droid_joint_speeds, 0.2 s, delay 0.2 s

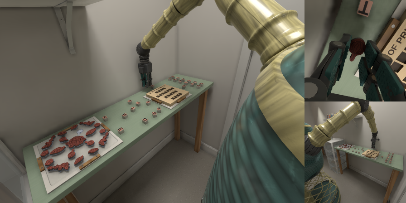R joints 131 25 8 80 -27 -53 83, 854 -429 64, 0 0 -100, -99 -17 0, 24. Torso joints 503. Base. Camera 158 164 453, 64 -58 -51, -70 -71 -8

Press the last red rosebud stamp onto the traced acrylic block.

[0.12, -0.15, 0.12, 0.32, -0.02, 0.11, -0.03, 1.00, -0.001, 0.000, 0.000, 0.00]
